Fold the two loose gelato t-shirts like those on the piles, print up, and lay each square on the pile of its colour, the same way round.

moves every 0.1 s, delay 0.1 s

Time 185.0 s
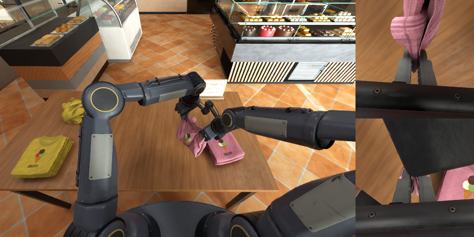C548 R528636347469588536576501565009e572536272 L508637373487598515423500436008e448564322 E500549

B500433501
B500436501
B500442500
B500450500
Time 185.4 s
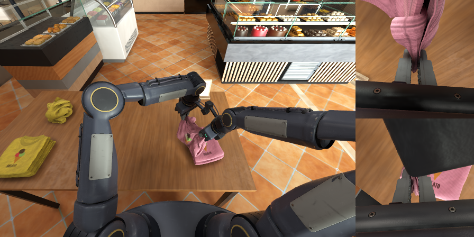C548 R527636347468588536576501565009e573536272 L508637373487598515423500436008e448564322 E500549

B500456500
B500466500
B500475500
B500485500
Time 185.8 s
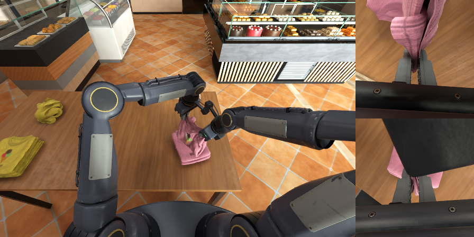C548 R527636347468588536576501565009e574536272 L508637373487598515423500436008e449564322 E500549

hold
hold
hold
hold
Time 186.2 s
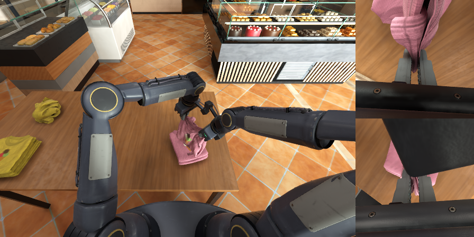C548 R527636347469588536576501565009e576536272 L508637373487598515423500436008e451564322 E500549

hold
hold
hold
L499499499500500500500
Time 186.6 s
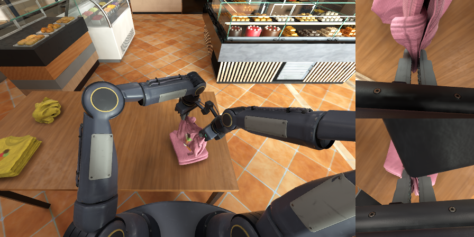C548 R528636347469588536576501565009e576536272 L508637373487598515423500436008e451564322 E500549

hold
hold
hold
hold
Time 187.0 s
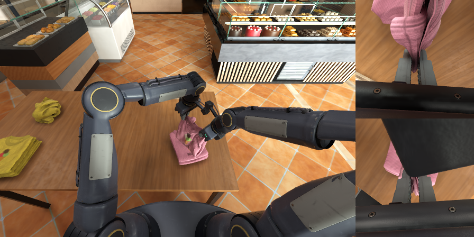C548 R528636347469588536576501565009e576536272 L508637373487598514423500436008e451564322 E500549

hold
hold
R500499499500498500500 L499499498500498500500
R501499500500496500500 L498499496500496500500
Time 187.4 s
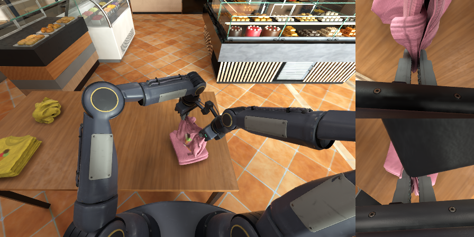C548 R528636347468588536576501565009e576536272 L508637373487598514423500436008e451564322 E500549

R503499500500493500500 L497499495500493500500
R504499500500491500500 L496500493500491500500
R504499501500489500500 L495500491500488500500
R504499501500486500500 L494499490501486500500
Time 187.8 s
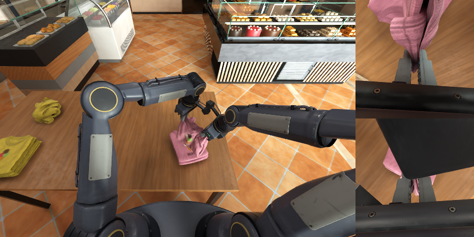C548 R529636348465588532569501572009e578537273 L507637371486598513430499428008e451563321 E500549

R505499501500485500500 L495499489500485500500
R505499500500485500500 L495499488500485500500
R505500500501485500500 L495499487500485500500
R504500500501484500500 L496499486500485500500
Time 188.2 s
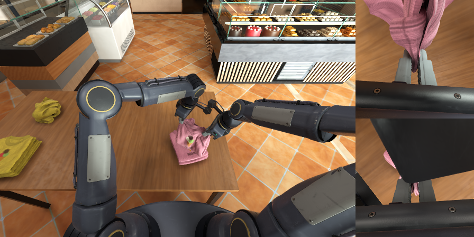C548 R531636349459588524553501585009e580538275 L505637367483598510447500415008e451561319 E500549

R503499500500484500500 L497499486500485500500
R503499500500484500500 L497500486500484500500
R503499500500485500500 L497500486500484500500
R503500499500485500500 L498499485500484500500
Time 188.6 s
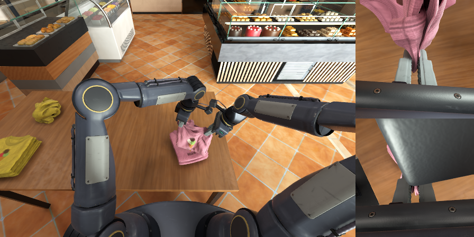C548 R533636349454588514531501595009e583541280 L504637361482598506469500405008e451558317 E500549

R502500499500484499500 L499499484500484500500
R502500499500484499500 L499500485500485500500
R501500499500484500500 L499500484500485500500
R501500499500485500500 L499500483500485500500
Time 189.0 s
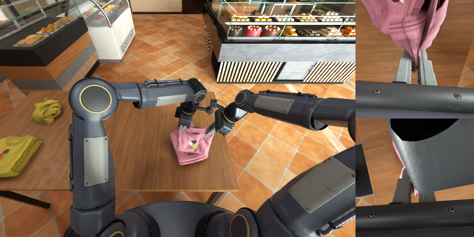C548 R534636349453588505512501599009e585543283 L504637355481598503488500401008e451556315 E500549

R501500498500485500500 L500500482500485500500
R502500498500484500500 L500501482500484500500
R501501499500485500500 L501501482500485500500e498498498
R500501499500486500500 L501501483500486499500e498498498
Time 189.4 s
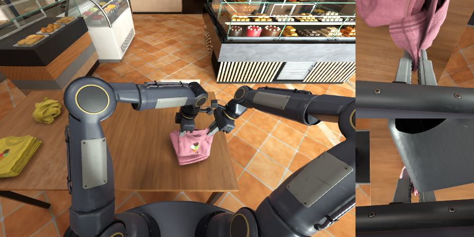C548 R535637349453588494490501599009e586546288 L504638348480598499510501400008e451553313 E500549

R500501498500488500500 L501500485499488499500
R500500498500490500500 L501500487500490500500
R500500498500492500500 L501500490500492500500
R500499499500494500500 L500500493500494500500
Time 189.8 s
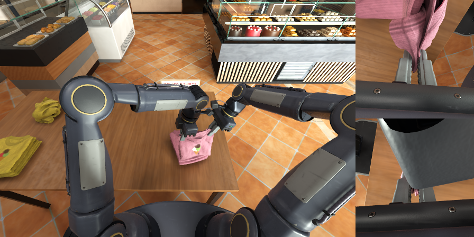C548 R535637349454588486474502597009e587548291 L505638343481598495525500403008e451552311 E500549

L499500496
R499499499
hold
hold
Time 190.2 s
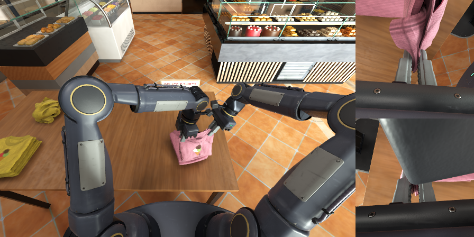C548 R535637349455588485471502596009e587549293 L505638342481598494529500404008e451552311 E500549

hold
hold
hold
hold
